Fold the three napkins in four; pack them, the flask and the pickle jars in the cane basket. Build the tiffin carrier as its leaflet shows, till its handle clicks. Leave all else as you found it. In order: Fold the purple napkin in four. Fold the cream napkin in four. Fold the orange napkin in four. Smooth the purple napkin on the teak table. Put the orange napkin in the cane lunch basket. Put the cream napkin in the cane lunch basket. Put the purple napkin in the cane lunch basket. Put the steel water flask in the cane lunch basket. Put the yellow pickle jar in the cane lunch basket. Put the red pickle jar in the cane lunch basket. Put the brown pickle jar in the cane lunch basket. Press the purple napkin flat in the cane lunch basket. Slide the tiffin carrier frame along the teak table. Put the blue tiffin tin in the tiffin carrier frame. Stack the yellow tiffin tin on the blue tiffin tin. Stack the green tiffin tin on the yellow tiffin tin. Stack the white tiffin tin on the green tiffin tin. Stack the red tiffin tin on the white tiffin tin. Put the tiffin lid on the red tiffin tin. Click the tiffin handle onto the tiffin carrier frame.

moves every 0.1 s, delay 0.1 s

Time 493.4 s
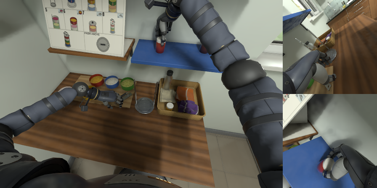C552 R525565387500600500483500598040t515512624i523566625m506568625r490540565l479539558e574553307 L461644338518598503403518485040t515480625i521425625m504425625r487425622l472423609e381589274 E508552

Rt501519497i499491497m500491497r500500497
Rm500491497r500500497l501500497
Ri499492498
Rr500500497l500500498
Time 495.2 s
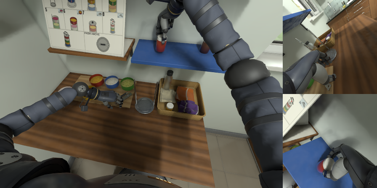C552 R525560382499600501483499598039t515513624i524566625m506567625r490543556l478542551e578554306 L461644338518598503403518485040t515480625i521425625m504425625r487425622l472423609e381589274 E508552

R504499479t501527495i498488497m500487495e518506494
R504498478501500501500
R504498476501500501500
R504498475502500500500
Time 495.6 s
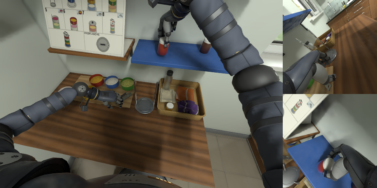C552 R527560372499600504483496598038t515513624i524565625m507567625r490543556l478542551e585557303 L461644338518598503403518485040t515480625i521425625m504425625r487425622l472423609e381589274 E508552

R505498475502500500500
R505498475502500500500
R506501474502501500500
R507503474502502501500
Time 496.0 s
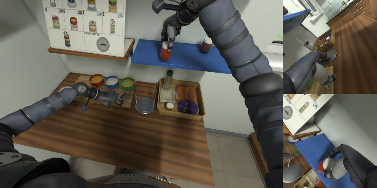C552 R529559362499600507483492598038t514513624i524565625m507567625r490543556l478542551e591561300 L461644338518598503403518485040t515480625i521425625m504425625r487425622l472423609e381589274 E508552

R508504474503503501500
R508503473503503500500
R508504473503503500500t503526495e517504490
R508504473503503500500e522495488
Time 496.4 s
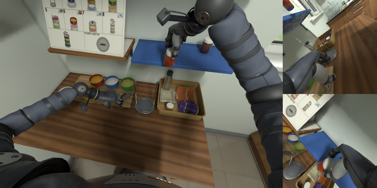C552 R532561350498599512487487598038t514513624i524565625m507567625r490543556l478542551e598564296 L461644338518598503403518485040t515480625i521425625m504425625r487425622l472423609e381589274 E508552

R508506473503503501500e524491486
R508508475503502501500e523493485
R508517482501502500500e519502486
R508525490501502500500
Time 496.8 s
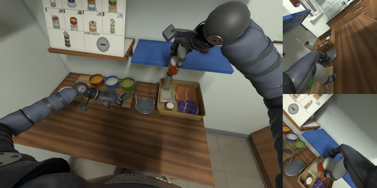C552 R536565340498598518492482598038t516513624i524565625m507567625r490543556l478542551e608563290 L461644338518598503403518485040t515480625i521425625m504425625r487425622l472423609e381589274 E508552

R507528495501502500500
R507528495
R507529494500502500500
R508529493501502500500
